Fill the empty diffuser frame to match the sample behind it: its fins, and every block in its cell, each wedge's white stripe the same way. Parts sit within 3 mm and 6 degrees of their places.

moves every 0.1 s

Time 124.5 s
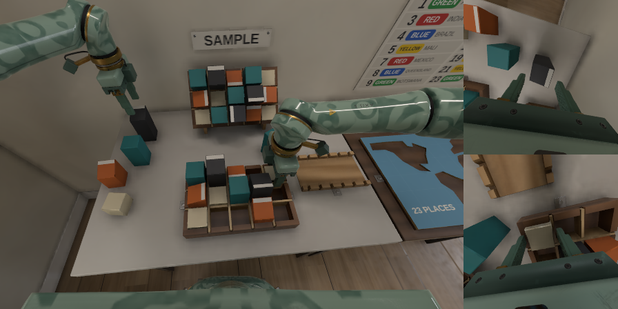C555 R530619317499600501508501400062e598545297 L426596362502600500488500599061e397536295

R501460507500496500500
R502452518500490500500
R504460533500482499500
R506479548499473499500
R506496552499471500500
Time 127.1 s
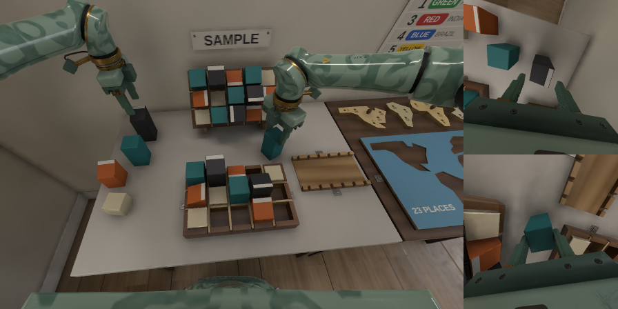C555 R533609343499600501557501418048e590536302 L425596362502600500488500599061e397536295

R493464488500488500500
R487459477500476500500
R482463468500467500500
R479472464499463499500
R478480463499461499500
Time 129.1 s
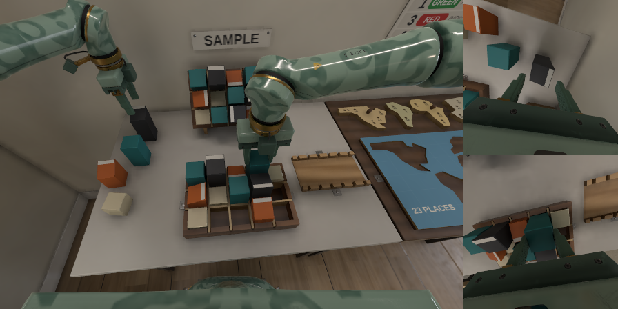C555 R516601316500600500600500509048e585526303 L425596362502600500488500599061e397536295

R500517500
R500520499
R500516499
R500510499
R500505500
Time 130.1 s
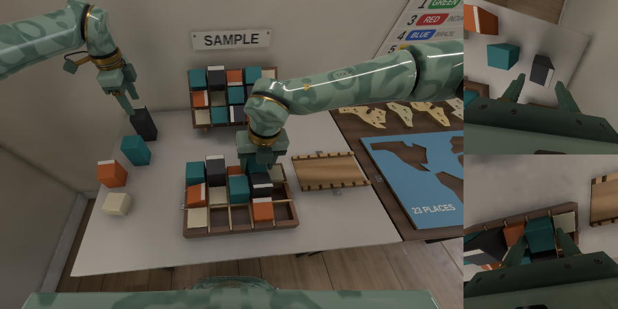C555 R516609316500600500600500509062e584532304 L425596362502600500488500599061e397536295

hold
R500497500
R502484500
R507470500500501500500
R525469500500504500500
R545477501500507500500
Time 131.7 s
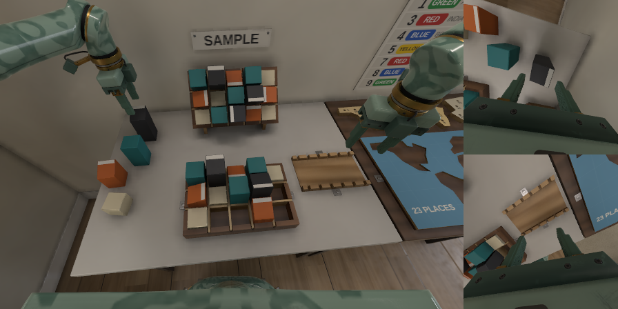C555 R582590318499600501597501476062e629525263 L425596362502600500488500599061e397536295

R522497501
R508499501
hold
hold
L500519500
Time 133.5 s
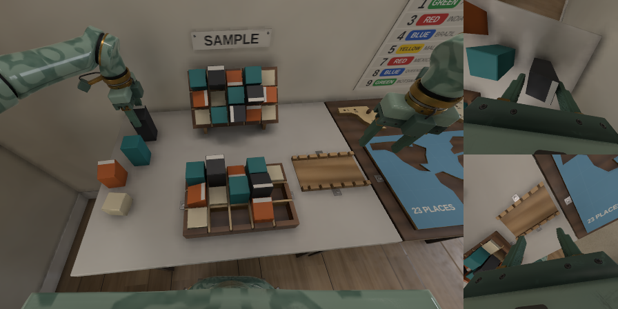C555 R588589318500600501596500473062e631526260 L425608362502600500488500599061e398542295

L500499500500500500460
L500499499500500500460
L500499499500500500460
L500500499500500500490
L500490500500500500490
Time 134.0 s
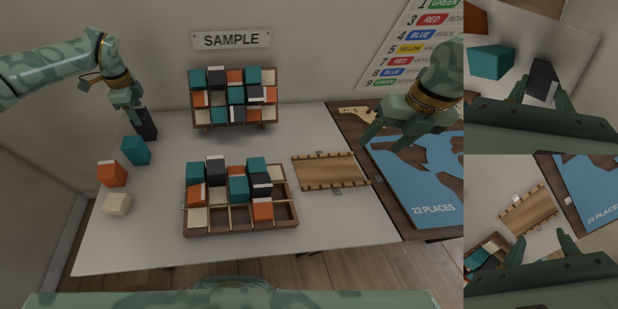C555 R588589318500600501596500473062e631526260 L425608362502600500488500599048e398542295

L500474500500500500490
L501456499
L503443496500499500500
L512444488500493500500
L527455474500485500500
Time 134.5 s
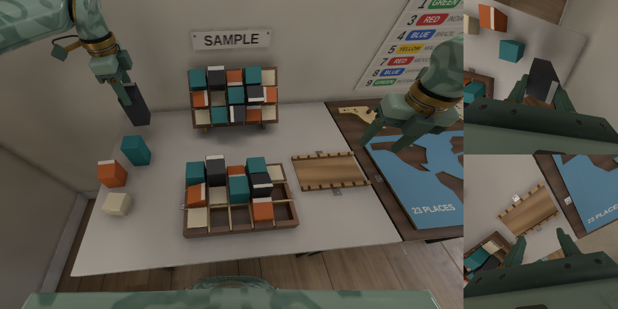C555 R588589318500600501596500473062e631526260 L427586360502600501484500599048e396531294

L539470464499479500500
L544480459499476500500
L546487457500475500500e498504499
L547489455500475499500e502506502
L547490455499475499500
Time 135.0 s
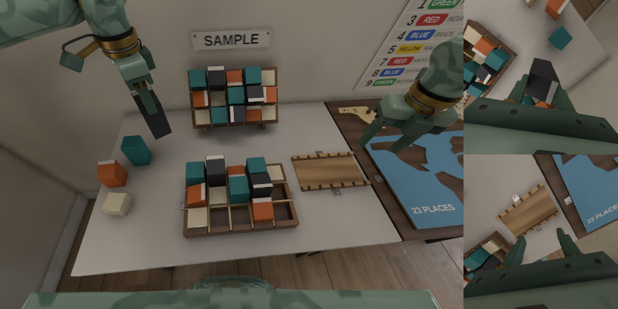C555 R588590319500600501596500473062e631526260 L452575337501600501441500581048e394529292

L547491455499474500500
L548491455499474500500
L548491456500475499500
L548491456500475499500
L547491455499474499500
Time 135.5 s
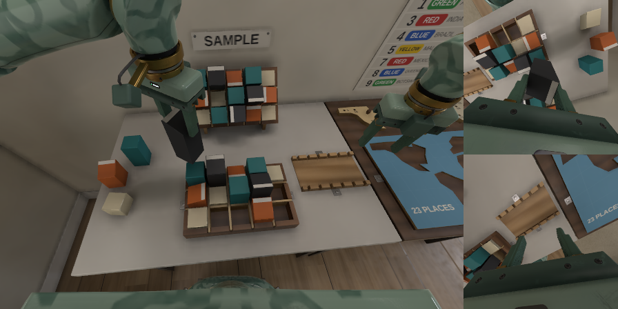C555 R588590319500600501596500473062e631526261 L477571313501600501411500545048e405530299

L547491455499474499500
L548491455500474500500
L548496456500475500500
L548503456500475499500e558518511
L538519464499479499500
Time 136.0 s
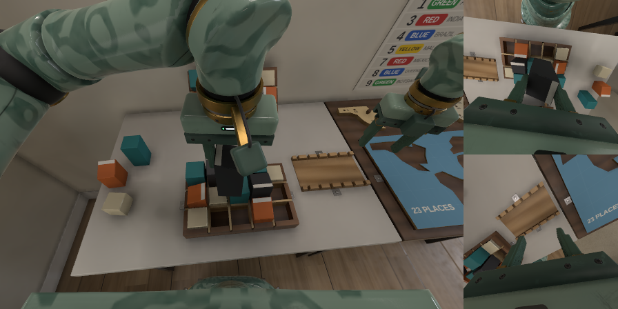C555 R588590318500600501596500473062e631526261 L501569290500600501400500500048e431534307

L523540477499487499500
L510550489500494499500
L503546496e499528496
L501532499500500500500e496515497
L500517499e497506499
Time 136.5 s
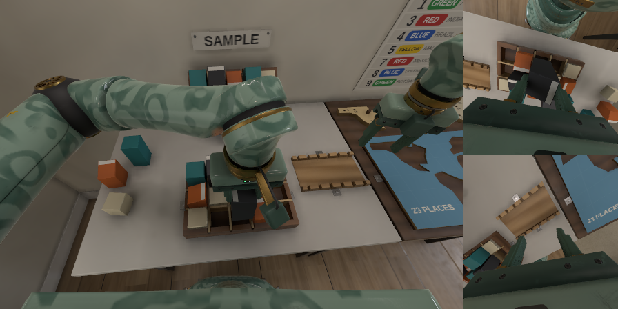C555 R588590319500600501596500473062e631526261 L506591286500600500400500491048e437550306

L500506499
L500501500
hold
hold
L499509499
L499519499
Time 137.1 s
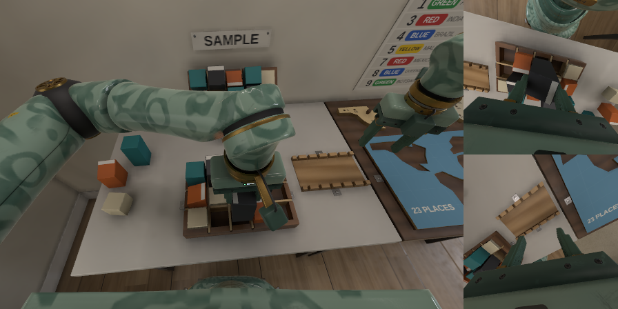C555 R588590318500600501596500473062e631526260 L506593286501600500400501491048e437551306

L499520499
L500516499
L500516499
L500519499
L499517500
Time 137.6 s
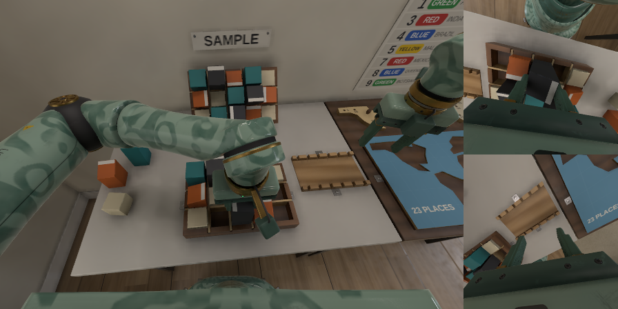C555 R588590318500600501596500473062e631526260 L506604286500600500400500491048e435557304

L500511500
hold
L500500499e499497501
hold
hold
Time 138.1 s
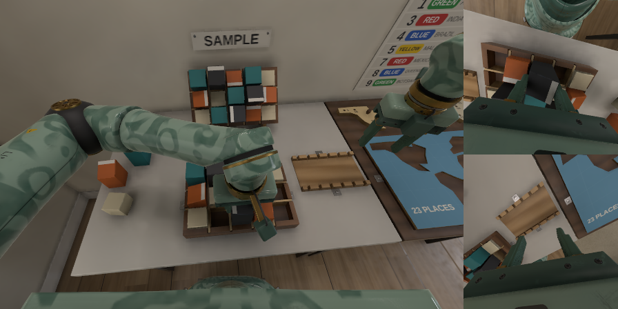C555 R588590318500600501596500473062e631526260 L506607286501600500400501491048e435558304

hold
hold
L500500500500500500513
hold
hold
hold
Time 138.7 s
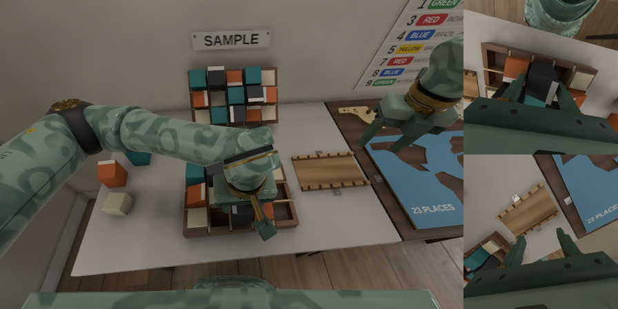C555 R588590318500600501596500473062e631526260 L506607286501600500400501491061e435558304

L499491499
L498476500
L489468507500506500500
L472470517500516500500
L458481525499523500500
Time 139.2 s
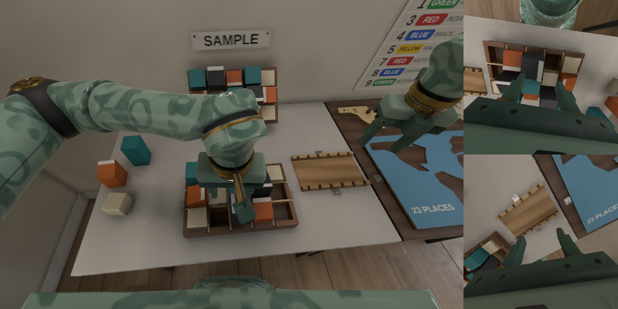C555 R588590318500600501596501473062e631526260 L498595291501600500400501507061e429550305

L452493528499526500500
L450501529500527501500
L450504531501528501500
L450506531500528500500
L449507530500528500500
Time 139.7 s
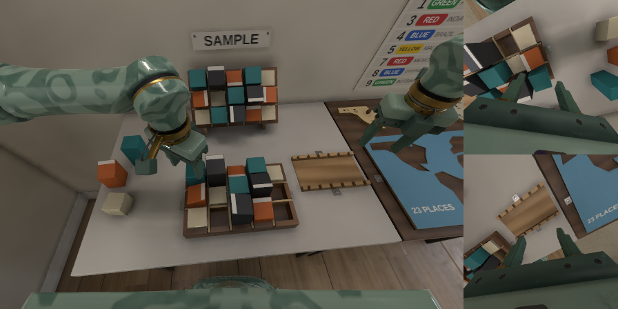C555 R588590318500600501596501473062e631526260 L471596307501600499416502555061e401541297

L449506530500528501500
L450506530500527501500
L450506531501527500500
L450506530501528500500
L450506530500528501500
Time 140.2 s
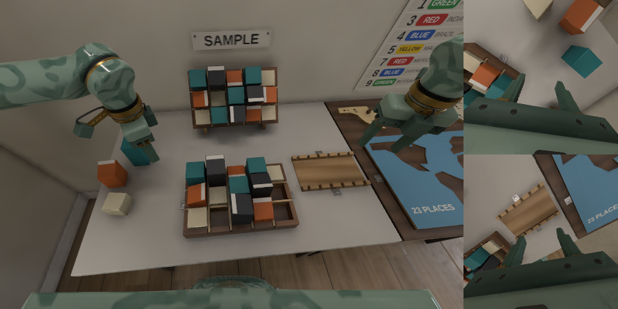C555 R588590318500600501596500473062e631526260 L447600323502600500450501586061e384537285

L450506530500528501500
L454506528501526500500
L463505523501521500500
L475504515500514501500
L490503507
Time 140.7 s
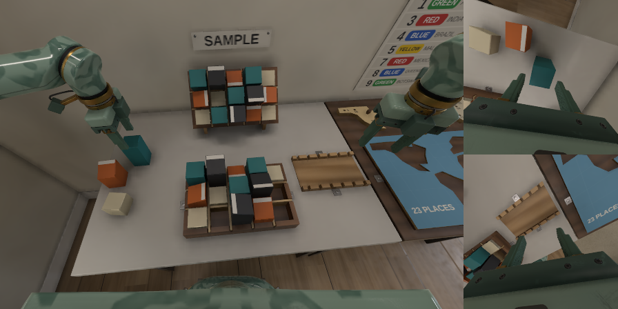C555 R588590318500600501596500473062e631526260 L425603336501600499489501599061e380535280

L499503501
L501501499501500500500
hold
hold
hold
hold
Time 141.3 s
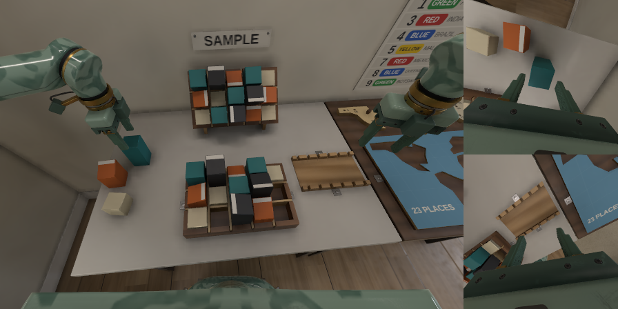C555 R588590318500600501596500473062e631526260 L425604336501600500490500599061e380536280

L500508500
L500516500
L500517500
L500513500
L500507499
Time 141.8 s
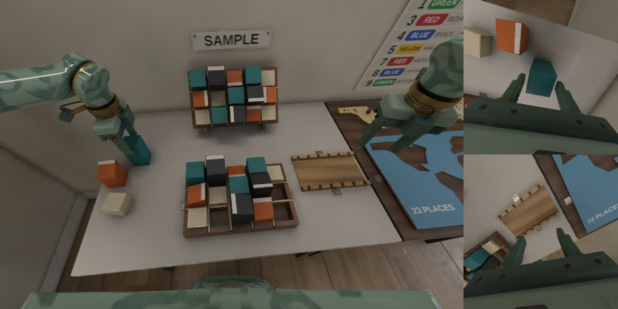C555 R588590318500600501596500473062e631526260 L425611337501600500490500599061e380539281

hold
hold
hold
L500499500500500500460
L500499500500500500460
L500500499500500500460
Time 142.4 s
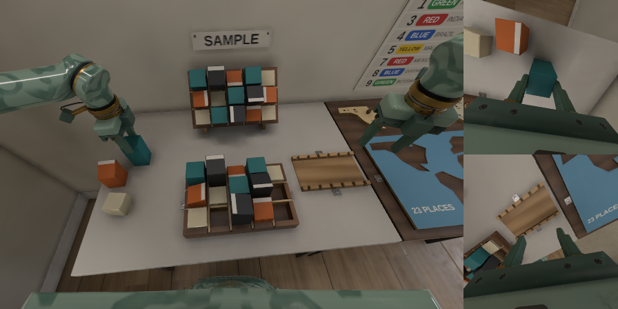C555 R588590318500600501596500473062e631526260 L425611337501600500490500599048e380539281

L500500499500500500490
L501492498500500500490
L504477497500500500490
L511464492
L520457484
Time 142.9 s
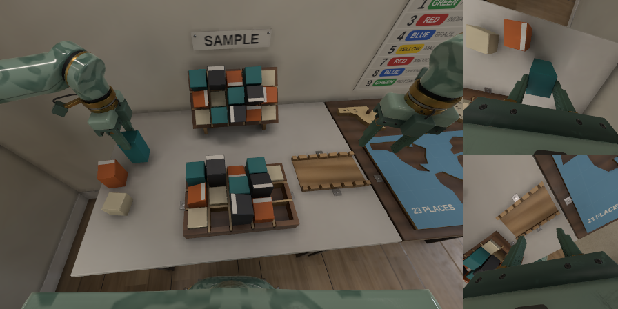C555 R588590318500600501596500473062e631526260 L427604336501600500490500599048e380535280

L529459477
L536465473
L540473470
L543478468
L545482466499501500500
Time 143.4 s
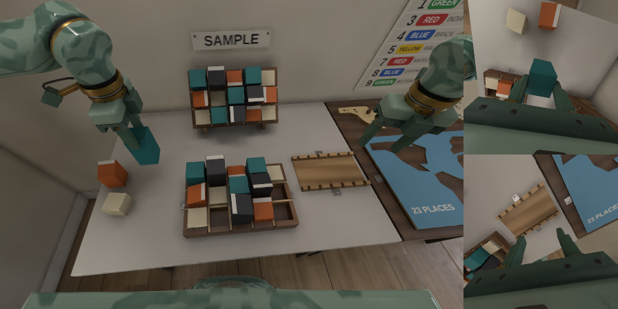C555 R588590318500600501596500473062e631526260 L444586322501600501490499599048e383528283

L545485465
L545488465
L546490465
L546490465
L546490465500501499500
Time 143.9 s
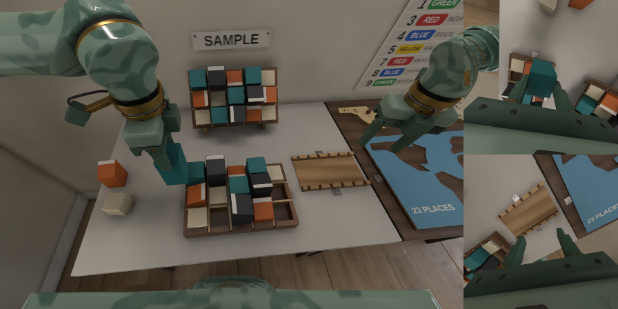C555 R588590318500600501596500473062e631526260 L470579302500600500490500600048e397525294

L547494464
L547499464
L539507470
L527517479
L515519488
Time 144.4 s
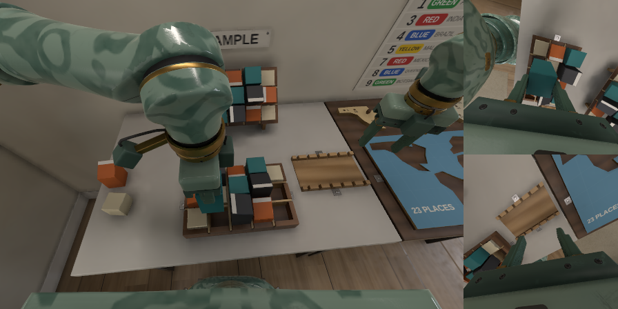C555 R588590318500600501596500473062e631526261 L490581286500600500491500600048e419527304

L506512494
L502505498
L500501499
hold
hold
hold
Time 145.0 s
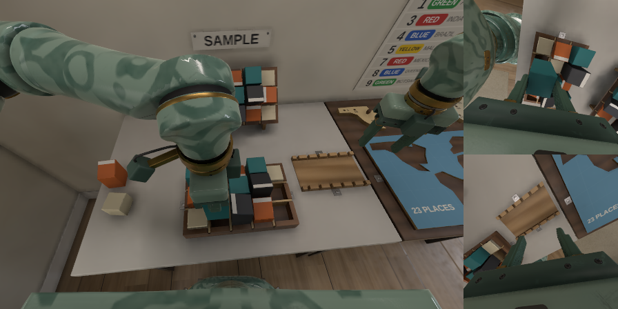C555 R588590318500600501596500473062e631526260 L492585285501600500491500600048e421530305

L500514499
L500528500
L500533500
L499531499
L499524499
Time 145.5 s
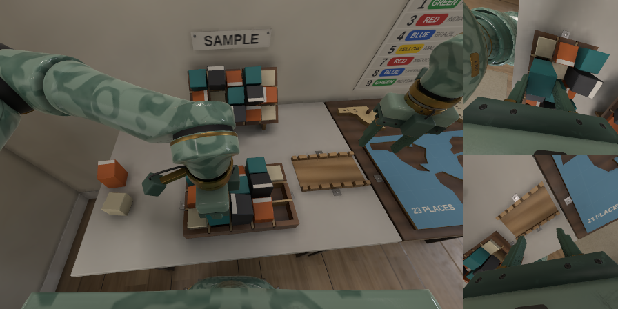C555 R588590318500600501596500473062e631526260 L492598285501600500491501600048e422537305

L500517499
L500517500
L500519500
L500516500
L500511499
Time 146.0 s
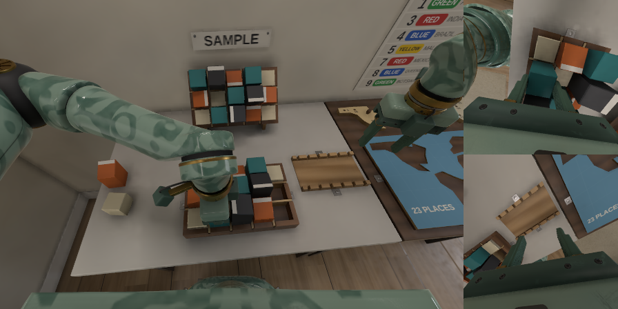C555 R588590318500600501596500473062e631526260 L492607285501600500491501600048e422543305

L500505499
hold
hold
L500500499500500500514
hold
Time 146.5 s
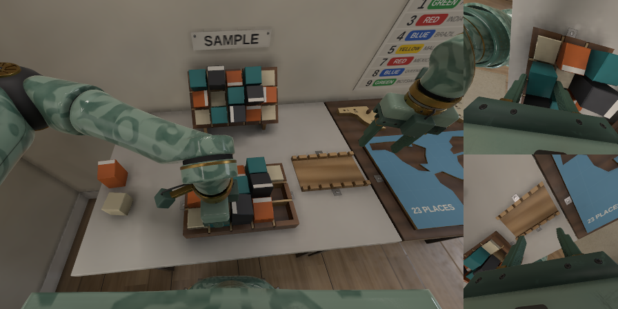C555 R588590318500600501596500473062e631526260 L492609285501600500491501600062e422544305

hold
L499500500
L497491500
L494476500e492489499
L482469502500501500500
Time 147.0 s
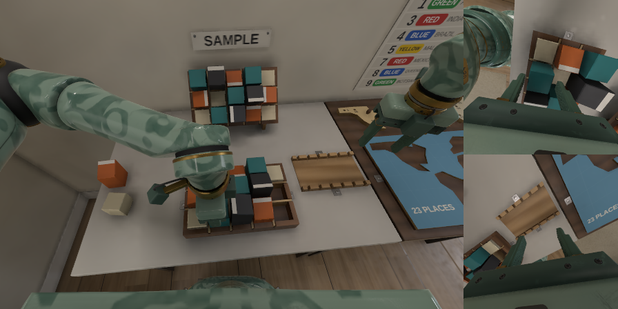C555 R588590318500600501596500473062e631526260 L491605285501600500491500600062e420542305

L463473505500503500500
L448484507500503500500
L442496508500503500500
L441506508499503501500
L441512508499503501500
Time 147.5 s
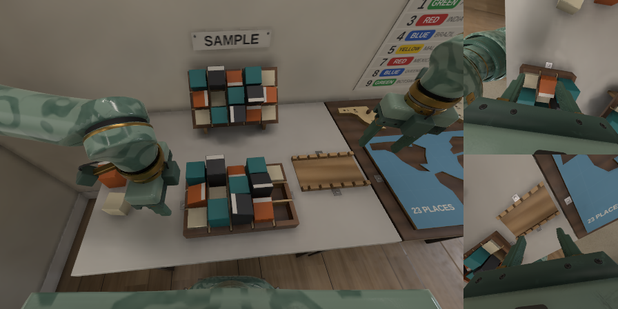C555 R588590318500600501596501473062e631526260 L465599289502600500496500600062e392535291

L441515507500503501500
L441516507500504501500
L441517507500504501500
L441517508500503501500
L447515507500503501500
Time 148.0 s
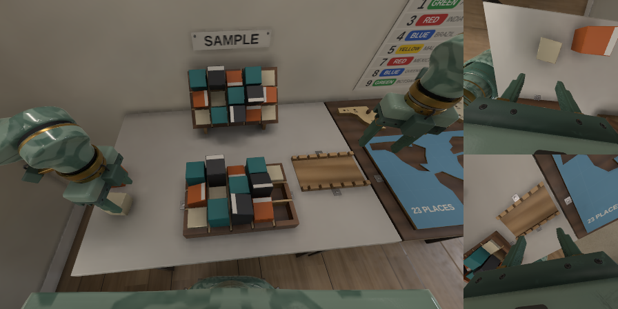C555 R588590319500600501596501473062e631526260 L431608294501600500503500600062e369537264

L456512505
L470510504500501501500
L486507502
L496504501
hold
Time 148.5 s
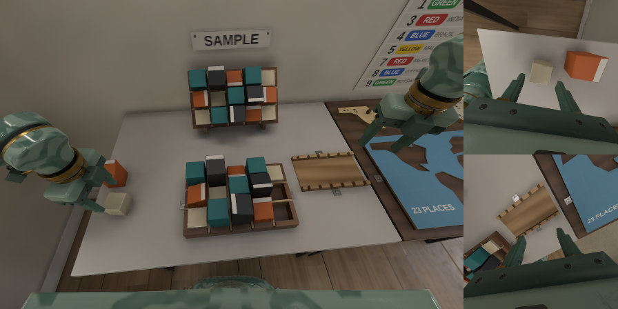C555 R588590318500600501596500473062e631526260 L421612296501600500505500600062e364538253

hold
hold
L501515499
L501529500
L500527500501500500500
L499516500
